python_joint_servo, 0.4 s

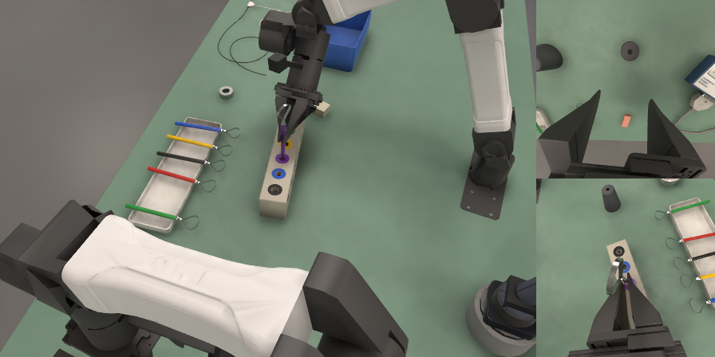R joints 2 24 95 62 47 89, 420 -137 111, -4 68 -73, 100 6 0, 7. L joints 1 24 78 78 90 -1, 396 296 113, 1 0 -100, 3 100 0, 75. Camera 192 427 711, 27 -59 -76, -91 -41 0
right.servo_j([0.042, 0.419, 1.659, 1.079, 0.821, 1.546])
right.gripper.move(0.007)
left.servo_j([0.011, 0.414, 1.354, 1.366, 1.568, -0.014])
left.gripper.move(0.075)

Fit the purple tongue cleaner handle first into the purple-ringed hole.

right.servo_j([0.042, 0.433, 1.701, 1.020, 0.821, 1.546])
right.gripper.move(0.000)
